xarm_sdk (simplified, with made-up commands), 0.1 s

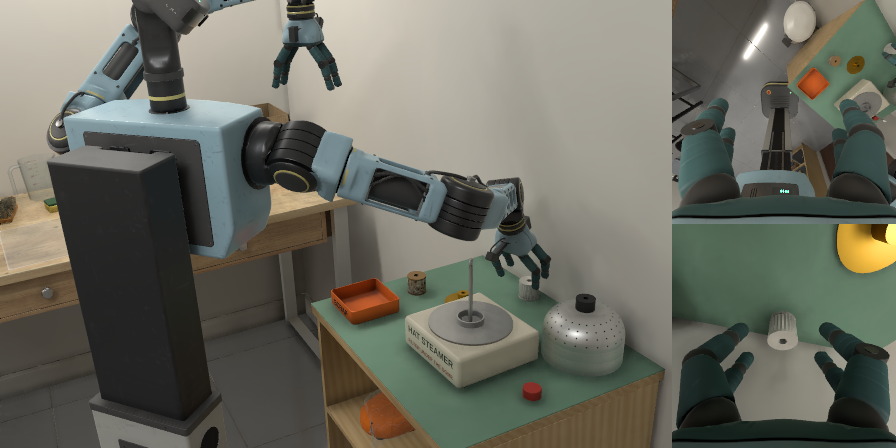R 533 -516 72, 32 -13 -94, 39 92 0, 73, tips 19 -44 131, 19 45 131, -19 44 131, -19 -44 131. L 473 -46 495, 0 0 -100, 0 -100 0, 112, tips 19 66 131, 19 -66 131, -19 -66 131, -19 66 131. Base. Camera -893 -774 813, 82 41 -39, 42 -91 -6
right.set_servo_cartesian([532.9, -516.0, 72.4, 179.9, 20.0, 157.0])
right.set_gripper_position(554)
right.move_thumb(18.9, -44.4, 131.2)
right.move_index(18.6, 44.6, 131.1)
right.move_middle(-18.6, 44.1, 131.2)
right.move_ring(-18.6, -44.3, 131.3)
left.set_servo_cartesian([473.1, -46.3, 495.3, -179.9, 0.1, 0.0])
left.set_gripper_position(850)
left.move_thumb(18.6, 66.1, 131.0)
left.move_index(18.6, -66.1, 131.0)
left.move_middle(-18.6, -66.1, 131.0)
left.move_ring(-18.6, 66.1, 131.0)
base.move(0.0, 0.0, 0.0)

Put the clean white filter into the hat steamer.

right.set_servo_cartesian([532.7, -517.0, 71.5, 180.0, 20.1, 156.5])
right.set_gripper_position(557)
right.move_thumb(18.9, -43.9, 131.3)
right.move_index(18.6, 45.1, 131.3)
right.move_middle(-18.6, 44.8, 131.2)
right.move_ring(-18.6, -45.0, 131.3)
left.set_servo_cartesian([473.0, -46.1, 495.2, -180.0, 0.1, 0.0])
base.move(0.1, 0.2, 0.0)
